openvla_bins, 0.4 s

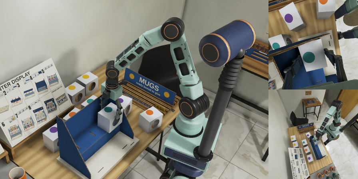R -126 117 1743, -8 76 65, 80 44 -41, 91. Base. Camera 1388, 9 -76 -64

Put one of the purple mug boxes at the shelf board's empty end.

130 102 104 128 128 128 168 128 128 128
